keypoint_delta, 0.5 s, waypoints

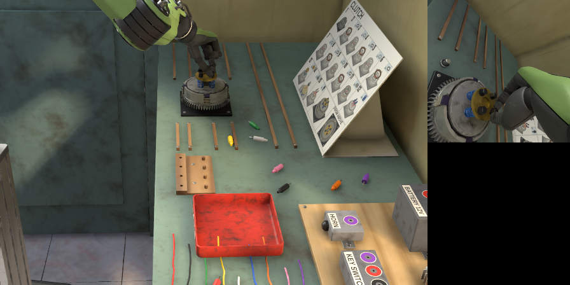R 15 703 1502, 41 90 -14, 42 -4 91, 1, tips 15 36 124, 16 57 125, 6 45 62, -10 43 55. Base. Camera 814, 2 53 85, 100 -3 0

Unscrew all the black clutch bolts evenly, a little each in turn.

R500502500499501496503501504t500498500i500501500r500499501
